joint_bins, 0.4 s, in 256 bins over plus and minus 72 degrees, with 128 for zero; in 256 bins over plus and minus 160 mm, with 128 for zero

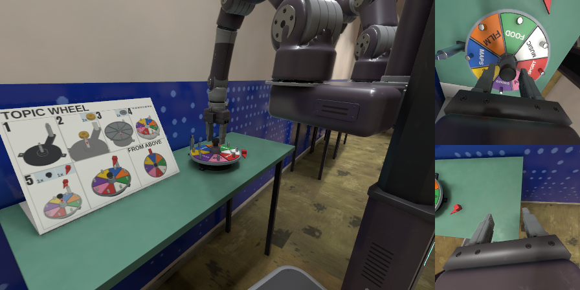R joints 33 25 49 85 89 33 34, 480 -315 186, 54 31 -79, 50 -87 0, 62. L joints -9 40 39 83 -2 19 120, 441 131 105, 0 1 -100, -94 -34 0, 52. Torso joints 788. Base. Camera -227 595 361, 77 -55 -32, -57 -82 3

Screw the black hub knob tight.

128 128 128 128 128 128 128 168 128 128 128 128 128 128 142 141 128 128 128 128
